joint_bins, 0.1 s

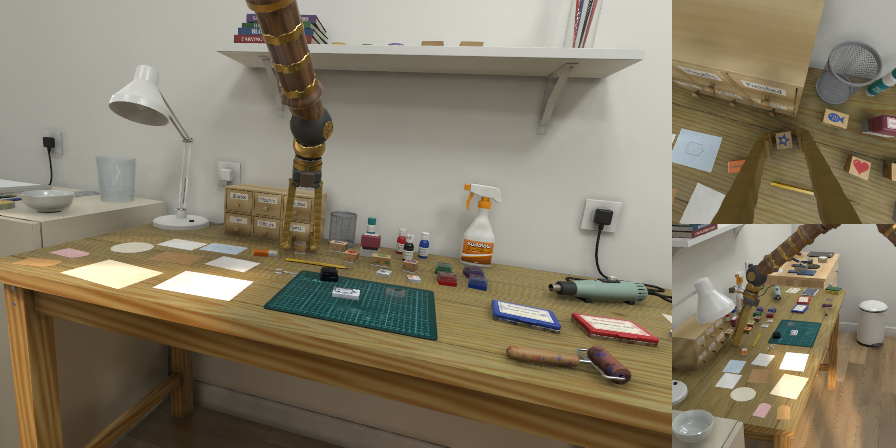R joints 2 44 86 16 32 -36, 1091 9 33, 31 13 -94, 38 -92 0, 50. Camera 191 -308 282, 95 24 -20, 26 -96 8

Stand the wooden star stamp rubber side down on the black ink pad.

128 128 128 128 128 128 69
